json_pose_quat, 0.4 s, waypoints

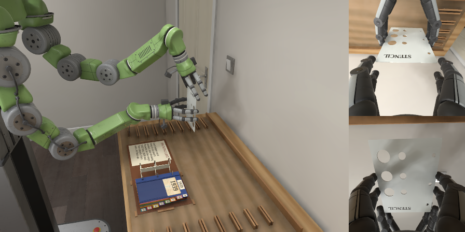R 687 -2 225, 100 5 -4, -5 100 -1, 121, tips 19 -70 147, 18 67 147, -18 67 147, -18 -69 147. L 709 0 315, 42 3 -91, -6 100 0, 126, tips 18 75 146, 18 -75 146, -18 -74 147, -18 74 147. Base. Camera 427 -989 719, 16 87 -46, 98 -19 -1
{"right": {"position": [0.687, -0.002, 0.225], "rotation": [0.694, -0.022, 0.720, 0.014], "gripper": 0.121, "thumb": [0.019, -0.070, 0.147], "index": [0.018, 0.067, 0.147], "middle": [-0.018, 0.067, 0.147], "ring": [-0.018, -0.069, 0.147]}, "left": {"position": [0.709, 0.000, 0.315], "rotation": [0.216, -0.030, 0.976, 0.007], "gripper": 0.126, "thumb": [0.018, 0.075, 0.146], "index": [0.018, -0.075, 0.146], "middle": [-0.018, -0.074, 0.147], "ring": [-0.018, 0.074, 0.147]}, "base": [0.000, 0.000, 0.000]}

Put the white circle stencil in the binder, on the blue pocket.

{"right": {"position": [0.676, -0.028, 0.205], "rotation": [0.652, -0.022, 0.757, 0.014], "gripper": 0.106, "thumb": [0.019, -0.063, 0.149], "index": [0.018, 0.056, 0.149], "middle": [-0.018, 0.057, 0.150], "ring": [-0.018, -0.057, 0.150]}, "left": {"position": [0.697, 0.025, 0.333], "rotation": [0.222, -0.030, 0.975, 0.007], "middle": [-0.018, -0.073, 0.147]}}
